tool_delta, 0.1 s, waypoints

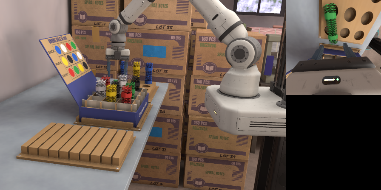R -110 330 1469, 0 100 -4, 100 1 8, 66. Base. Camera 447, 1 28 96, 100 -4 0

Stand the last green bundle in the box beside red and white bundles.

R497500545 B501500500
